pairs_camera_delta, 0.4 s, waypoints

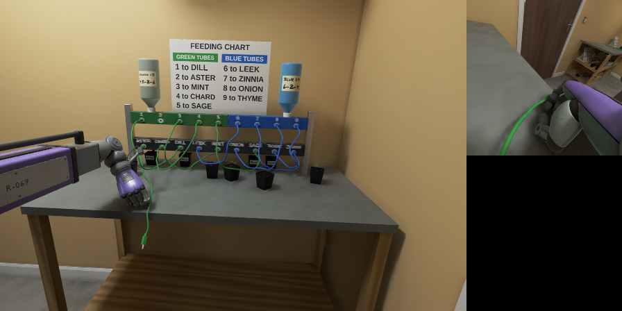R -294 166 839, 28 84 46, 54 26 -80, 0, tips 18 37 104, 19 59 104, 6 37 87, -9 31 79, -18 32 70. Base. Camera 402, 3 -96 -28

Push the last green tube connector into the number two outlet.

position x=+65 y=+4 z=-6 rotation rx=-0.1 ry=+3.6 rz=+0.7 grip=+1 thumb thumb_x=+0 thumb_y=+0 thumb_z=-1 index index_x=+0 index_y=+0 index_z=+0 middle middle_x=+1 middle_y=+0 middle_z=+0 ring ring_x=+0 ring_y=+1 ring_z=-1 little little_x=+0 little_y=+1 little_z=+1 | base forward=+0 left=+0 turn_left=+0.0
